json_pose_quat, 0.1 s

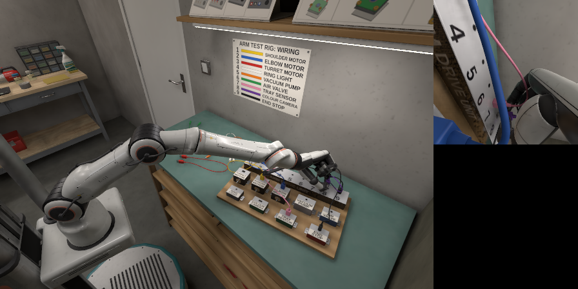R 912 -389 69, 33 -69 -64, 92 40 4, 0, tips 22 52 155, 26 79 158, 9 64 89, -14 61 79, -31 59 72. Base. Camera 273 -674 731, 38 70 -60, 85 -52 -7
{"arm": {"position": [0.912, -0.389, 0.069], "rotation": [0.364, 0.504, 0.753, -0.216], "gripper": 0.000, "thumb": [0.022, 0.052, 0.155], "index": [0.026, 0.079, 0.158], "middle": [0.009, 0.064, 0.089], "ring": [-0.014, 0.061, 0.079], "little": [-0.031, 0.059, 0.072]}, "base": [0.000, 0.000, 0.000]}

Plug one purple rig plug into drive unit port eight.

{"arm": {"position": [0.911, -0.384, 0.069], "rotation": [0.364, 0.503, 0.753, -0.216], "thumb": [0.026, 0.063, 0.150], "index": [0.028, 0.068, 0.152], "ring": [-0.015, 0.062, 0.078]}}
